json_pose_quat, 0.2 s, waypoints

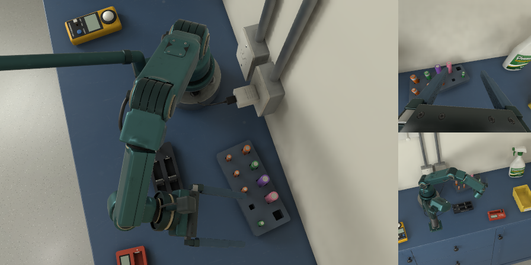R 356 -1 967, 31 84 -45, 94 -35 0, 80. Camera 373 -89 1701, -27 8 -96, 28 96 0
{"arm": {"position": [0.356, -0.001, 0.967], "rotation": [0.299, -0.698, -0.488, -0.431], "gripper": 0.080}}

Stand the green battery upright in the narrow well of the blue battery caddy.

{"arm": {"position": [0.356, -0.001, 0.968], "rotation": [0.300, -0.698, -0.486, -0.432]}}
